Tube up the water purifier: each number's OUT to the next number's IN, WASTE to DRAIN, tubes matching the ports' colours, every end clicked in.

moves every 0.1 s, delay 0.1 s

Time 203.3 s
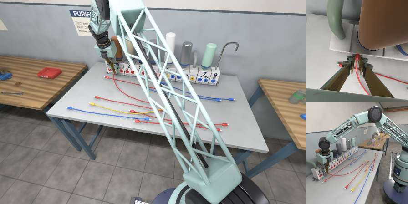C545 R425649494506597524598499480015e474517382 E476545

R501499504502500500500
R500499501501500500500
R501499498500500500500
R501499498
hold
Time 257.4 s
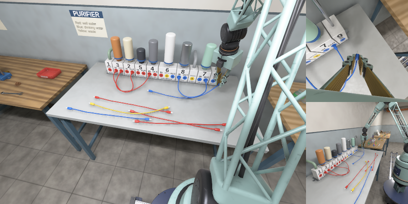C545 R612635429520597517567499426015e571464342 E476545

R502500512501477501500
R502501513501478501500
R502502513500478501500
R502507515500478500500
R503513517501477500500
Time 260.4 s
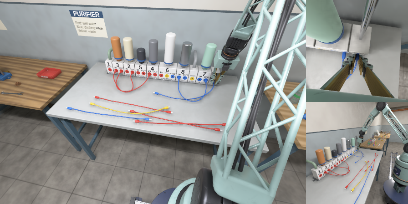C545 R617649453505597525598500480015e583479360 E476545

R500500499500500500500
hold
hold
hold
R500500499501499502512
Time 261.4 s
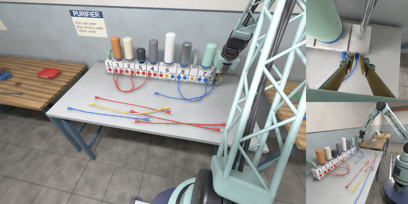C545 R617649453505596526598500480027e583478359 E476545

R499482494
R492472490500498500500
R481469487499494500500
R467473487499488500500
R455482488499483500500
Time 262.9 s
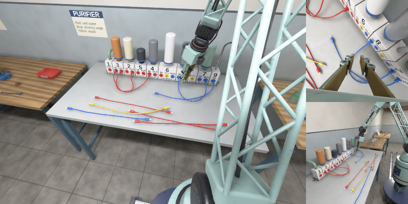C545 R548633438486597520576498565027e551462344 E476545

R439503492499476502500
R441505492499477502500
R447512493499479503500
R454519494499482503500
R468523496500488503500
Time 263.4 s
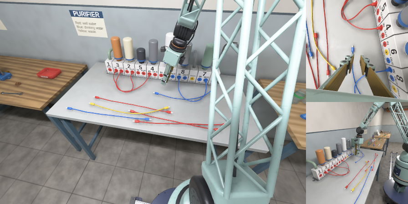C545 R518637435479597511544499590027e538466349 E476545

R485523498500494502500
R497516500
R500508500
hold
hold
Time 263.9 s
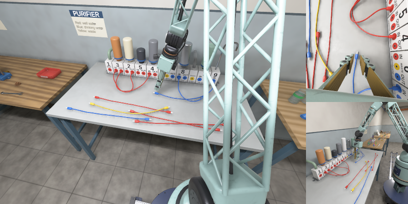C545 R512645434477597509536500593027e537469354 E476545

R500502500
R500510500
R500520500
R500526500
R500526500
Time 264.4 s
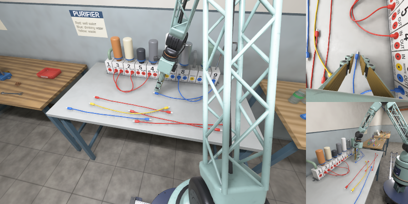C545 R512651434476597509536500593027e537473360 E476545

R500520500
R500513500
R500505500
hold
R500501500
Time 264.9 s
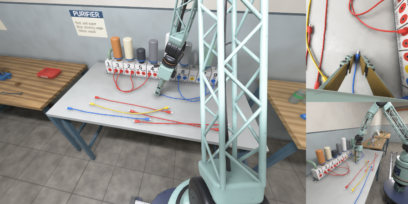C545 R512658434476597509536500593027e536476364 E476545

R500501500500500500473
hold
hold
hold
hold
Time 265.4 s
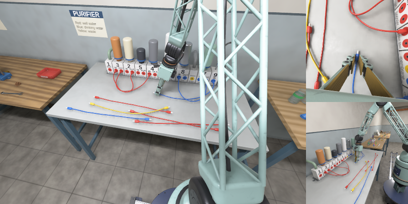C545 R512658434476597509536500593015e536476364 E476545

hold
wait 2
R500490500
R501477500
R503464501500502500500
R506458502500505500500
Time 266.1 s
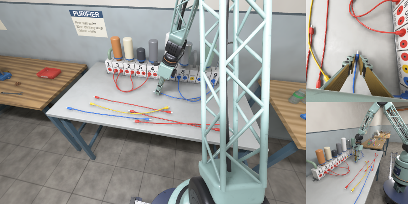C545 R512652434476597510537500593015e537471357 E476545

R516459505500512500500
R526467508500520500500
R531481511499525501500
R533491511499527500500
R533498511500527499500
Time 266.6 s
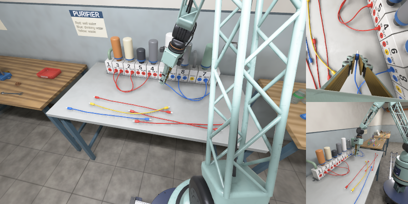C545 R524635438479596517565501576015e543464346 E476545

R533499511501527498500
R533501511501527498500
R533501511500527499500
R534500512500527499500
R533501512500527498500
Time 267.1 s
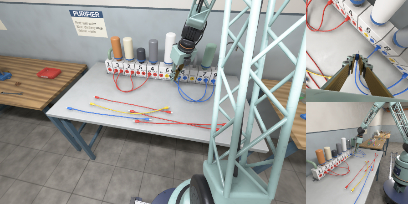C545 R542634443489596524594502535015e548464346 E476545

R532502512501527498500
R532504513501526498500
R530511515500524498500
R526518517500521498500
R518526517500514498500
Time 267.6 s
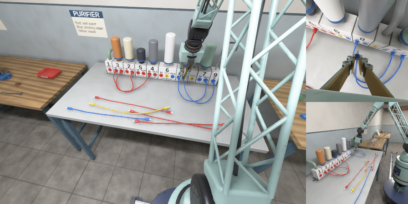C545 R559638450501597526599502488015e551468352 E476545

R509528516
R503525516
R502516513
R501508508
hold
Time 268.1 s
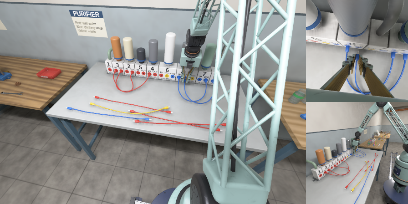C545 R563649458505597525598500480015e552476363 E476545

hold
hold
R501500504
R502499508
R502500509
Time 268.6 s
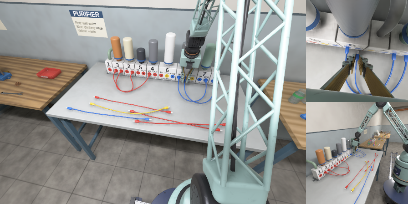C545 R563649459505597526598500480015e553476364 E476545

R502500509
R502500509501500500500
R502500511
R503500513503500499500
R503500514505500499500
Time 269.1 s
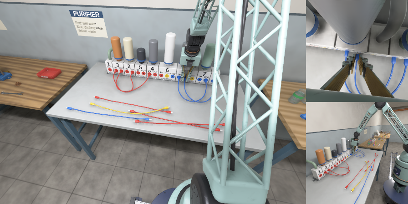C545 R564649463505597524598500480014e553478366 E476545

R503500516
R503500518505501499500
hold
hold
R502500509504499500500
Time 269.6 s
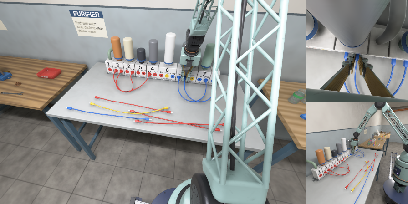C545 R564649465506597525598500479014e553478367 E476545

R501500505502500500500
R501500502501500499500
R500500499500500499500
hold
R500500499500500501500
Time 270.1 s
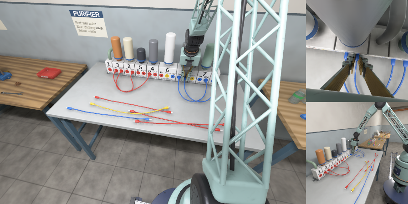C545 R564649464505596526598500480014e553478366 E476545

hold
hold
R500500499499499501512
hold
R500500499500500501500
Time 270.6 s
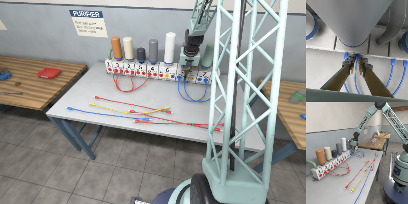C545 R564649464506597525598499480020e553478366 E476545

hold
R500498499
R500490497
R498480493
R494472485500504500500
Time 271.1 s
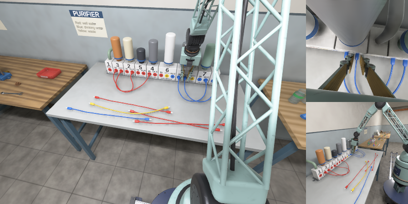C545 R564646463506596526598500480027e552475362 E476545

R491470477500509500500
R487476470499514500500
R484485468499518500500
R481492467499520500500
R481495466499521500500
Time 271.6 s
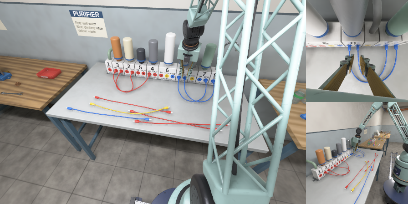C545 R558634449511596525591501458027e545464347 E476545

R482499466498522500500
R481501465498523500500
R479500464498524500500
R479501462498525500500
R479501461498526500500
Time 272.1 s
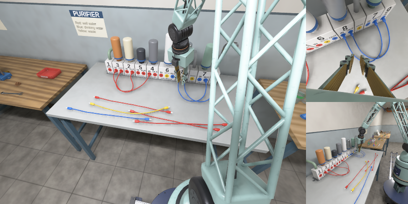C545 R547633430520596518564501424027e536460339 E476545

R478501460499526501500
R477501459498527501500
R477500459498527501500
R477501460498527501500
R478503460498527501500
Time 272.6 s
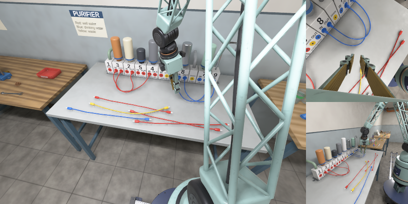C545 R535633408526596507520502402027e527457332 E476545

R479507460497526501500
R481515464497524501500
R484523470498520502500
R490525481498513502500
R496521492
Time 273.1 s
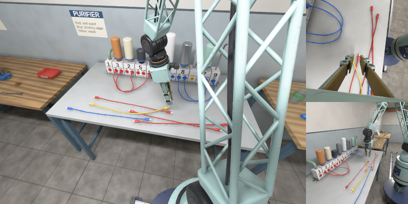C545 R525640390527596496478502403027e521459334 E476545

R499513499
R499505500
hold
hold
R500510500500501500500
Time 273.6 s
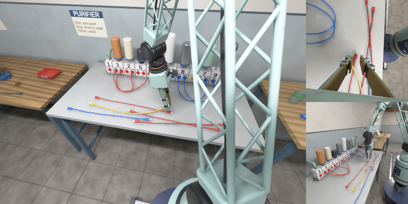C545 R524645389525597494476500403027e520461338 E476545

R500521500500502500500
R500527501
R500526500500501500500
R499520500
R499513500
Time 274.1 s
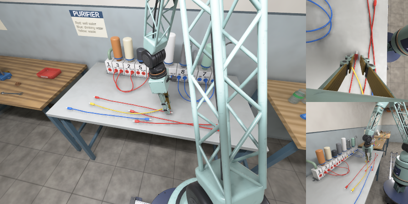C545 R524656389526596492473500404027e517468348 E476545

R500505499
hold
R500501500
R500501500500500500473
hold
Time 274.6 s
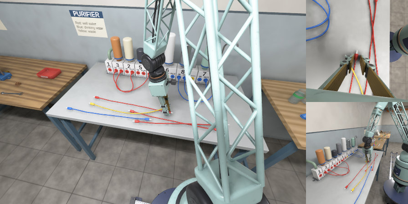C545 R524658389525596493473500404027e516468350 E476545

hold
hold
hold
hold
hold
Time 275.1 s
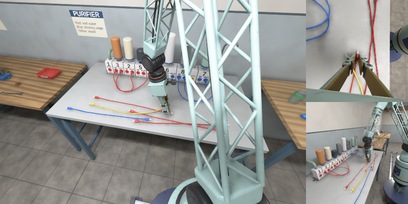C545 R524658389525596493473500404015e516468350 E476545

hold
R500489500
R500477500
R500464503500498501500
R499458509500495500500
